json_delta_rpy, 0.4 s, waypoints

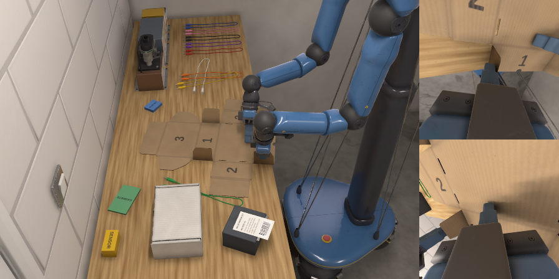R 459 53 877, 12 52 -85, -18 -83 -53, 0. L 425 202 923, -5 -27 -96, -20 -94 27, 0. Base. Camera 649 1353 2056, -2 -75 -67, -100 7 -5

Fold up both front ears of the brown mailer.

{"right": {"position": {"x": 1.1, "y": 0.3, "z": -6.1}, "rotation": {"roll": -0.3, "pitch": 0.2, "yaw": 0.0}}, "left": {"position": {"x": -6.6, "y": -38.9, "z": -9.8}, "rotation": {"roll": -3.6, "pitch": 0.8, "yaw": 0.0}}, "base": {"forward": 0.0, "left": 0.2, "turn_left": 0.0}}
